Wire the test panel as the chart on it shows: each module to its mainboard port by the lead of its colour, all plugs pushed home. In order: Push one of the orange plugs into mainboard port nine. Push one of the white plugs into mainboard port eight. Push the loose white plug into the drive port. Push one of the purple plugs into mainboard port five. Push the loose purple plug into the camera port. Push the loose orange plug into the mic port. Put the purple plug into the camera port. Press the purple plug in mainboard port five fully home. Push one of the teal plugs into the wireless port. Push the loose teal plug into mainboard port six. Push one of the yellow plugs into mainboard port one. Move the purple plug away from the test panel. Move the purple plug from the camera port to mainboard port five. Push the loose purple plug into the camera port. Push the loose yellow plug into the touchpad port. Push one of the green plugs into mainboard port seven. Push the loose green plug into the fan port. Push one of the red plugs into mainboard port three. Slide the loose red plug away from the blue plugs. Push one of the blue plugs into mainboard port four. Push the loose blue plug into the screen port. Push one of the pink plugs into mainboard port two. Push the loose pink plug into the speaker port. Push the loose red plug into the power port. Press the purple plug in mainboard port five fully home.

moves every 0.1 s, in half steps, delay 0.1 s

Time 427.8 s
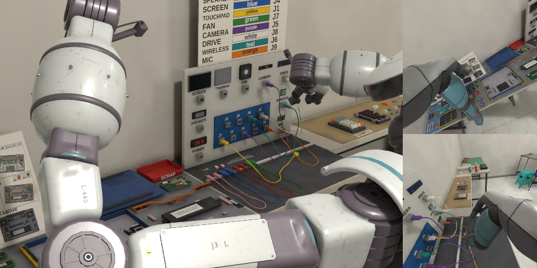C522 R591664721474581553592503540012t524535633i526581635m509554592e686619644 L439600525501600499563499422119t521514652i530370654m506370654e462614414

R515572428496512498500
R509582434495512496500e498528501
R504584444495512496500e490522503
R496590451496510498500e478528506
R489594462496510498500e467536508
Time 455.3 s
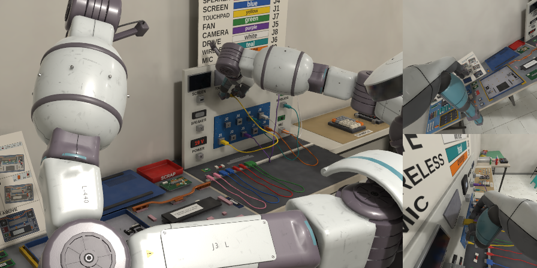C522 R526659731462582543583509556001t521544632i527574636m509556578e627625646 L440600524501600499563499422119t521514652i530370654m506370654e462615414

R492508507512500500500
R492504510505500485500
R490502511501500486500
hold
hold
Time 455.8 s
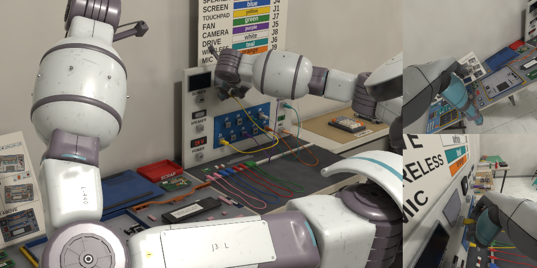C522 R525659731466581548583502556001t522544632i527575636m509556578e625626645 L440600524501600500563499422119t521514652i530370654m506370654e462615414

hold
hold
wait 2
R497502507t503512495i502487494
R499500503t501503499i501497499
R501502502t500499500i500501500
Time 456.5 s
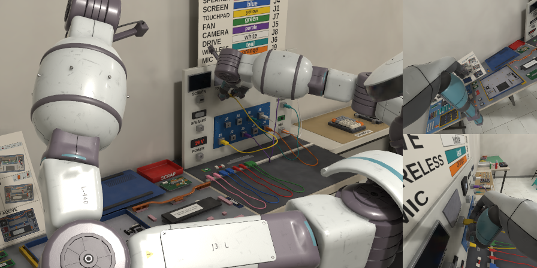C522 R526659731466581548583502556001t522544632i527574636m509556578e626626645 L440600524501600499563499423119t521514652i530370654m506370654e462615414

R502500499
R505498492t500499500
R512492486t500501500
R522482475t500498499i500502499e536486506
R529474464t500496499i499504499
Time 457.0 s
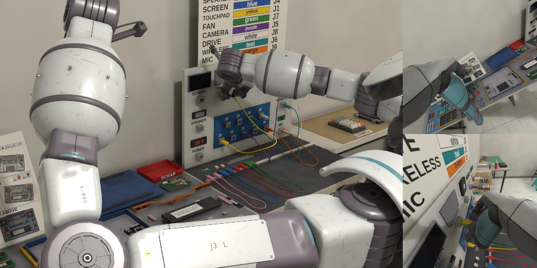C522 R527658728466581547583502556004t521542632i527576636m509556578e628625646 L439600525501600499563499423119t521514652i530370654m506370654e462615414

R535478458500496500500t501496501m500499506
R539486456500492500500t502497501m500500507
R546488449497492499500t502498501m500500507
R554488439497492499500m500500507e576496505
R562494429499492498500t501499501m500499506e585496502
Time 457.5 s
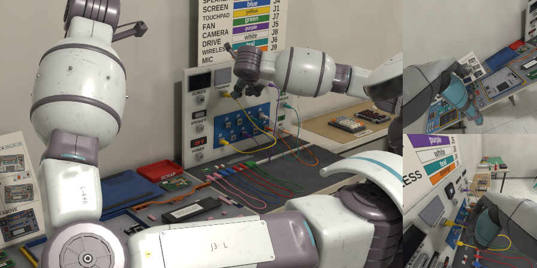C522 R538653716463581546580502560010t523537632i526580635m509555586e644624648 L439600525501600499563499422119t521514652i530370654m506370654e462615414

R569502425499492498500t501502501i500499500m500499506e591502499
R573514428497492499500t501505500i501495500e593508495
R575528431497492499500e591514492
R575538438497492499500t500503500i501495500e593516488
R573550444496492498500i500495500e591520484
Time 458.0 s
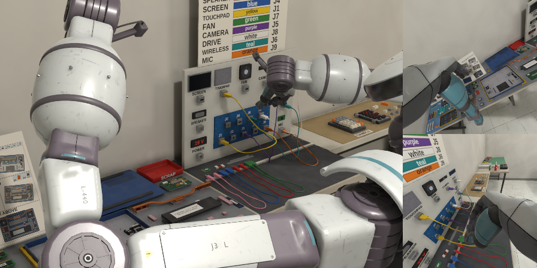C522 R557656696460581544575502566004t525541633i527576635m509554593e668625648 L439600524501600499563499422119t521514652i530370654m506370654e462615414

R569562451496492498500t499502500e585522481
R564574459497492499500t499503500i500495500e578526478
R553588472497492499500t500504500i501495500e565526479
R543594483499492498500t500504500e556528480
R534598494499492498500t500504500i500496500e545530482
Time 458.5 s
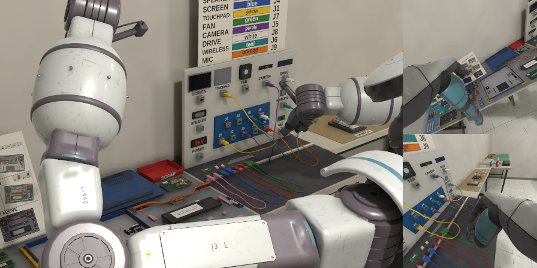C522 R574676685457581539570502571000t524545633i528568635m509554593e690632643 L440600524501600499563499422119t521514652i530370654m506370654e462615414

R527602502497492499500t500504500i500497500e535530484
R519604512498492501500t500504500e525528487
R510602520500492500500t501500500i500499500e514526492
R493592535500490500500t501502499i501497499m500500498e492530498
R472578550500490500500m500500497e475528506
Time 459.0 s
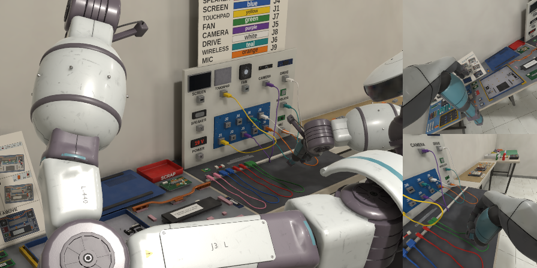C522 R579703688455582535564502577000t524548634i528566636m509554593e698640639 L440600524501600499563499422119t521514652i530370654m506370654e462615414

R455558565500492500500t500498499i500503499m500500498e454522514
R441536573500494500500t500490501i498512500m500500501e439516518
R439516572500496500500t500485501i497517500e436514518
R442504566i498514500m500500502e439508516
R450500556501498502500t500493500i499508500e449504512
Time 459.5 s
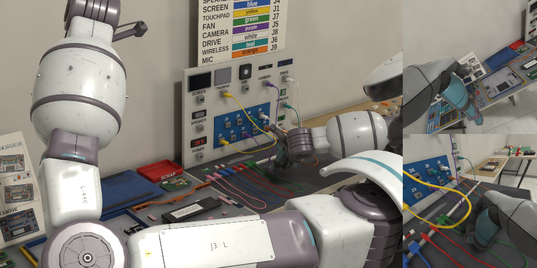C522 R564715707453583531559503580012t524535634i526581635m509554592e682646643 L439600525501600499563499422119t521514652i530370654m506370654e462615414

R459498548t500498499e452504510
R467496539t500499499e460504508
R473496528e468502505
R486498516
hold
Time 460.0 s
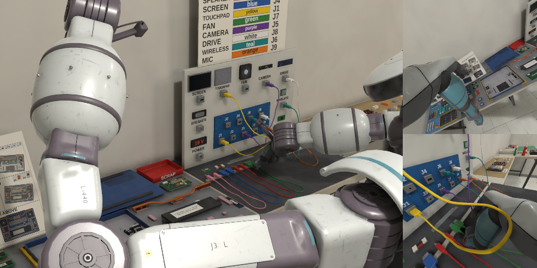C522 R556715716453582531559503581016t524533633i525584635m509554593e674646645 L439600525501600499563499422119t521514652i530370654m506370654e462615414

hold
hold
hold
R498500501
hold
R498498501
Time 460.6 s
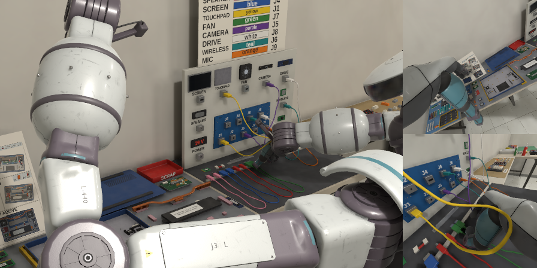C522 R556715716453582532559503581016t524533633i525584635m509554593e673646645 L439600525501600499563499422119t521514652i530370654m506370654e462615414

hold
hold
hold
R494508506
R487516510
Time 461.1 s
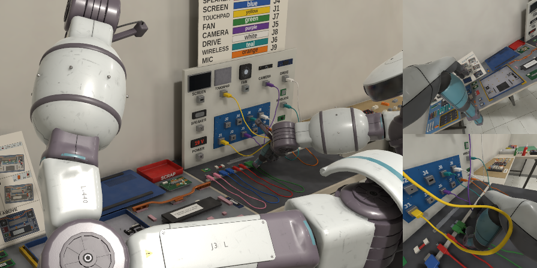C522 R556715716453582532559503581016t524533633i525584635m509554593e673646645 L439600524501600499563499422119t521514652i530370654m506370654e462615414

R489520509
R495518508
R499514505
R500510504
R504506507
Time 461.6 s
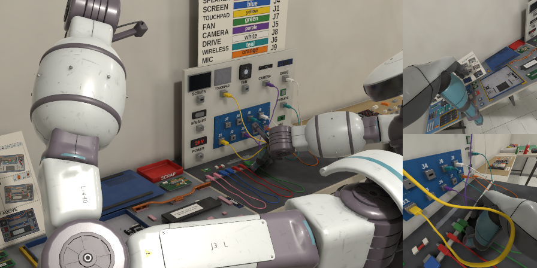C522 R554720719453582532559503581016t524533633i525584635m509554593e669649645 L439600524501600499563499422119t521514652i530370654m506370654e462615414

R510502508
R517500513502504499500
R521500515502508499500
R522500517500510500500e501494502
R522500517500510500500
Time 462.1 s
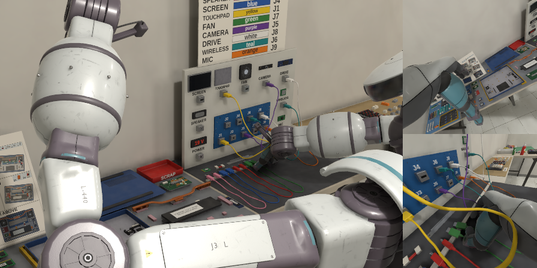C522 R559720722455582534563502578016t524533633i525584635m509554593e671649645 L439600525501600499563499422119t521514652i530370654m506370654e462615414

R522500517500508500500
R523502514499508498500
R519500512500510500500
R514500508500510500500
R504500502500510500500
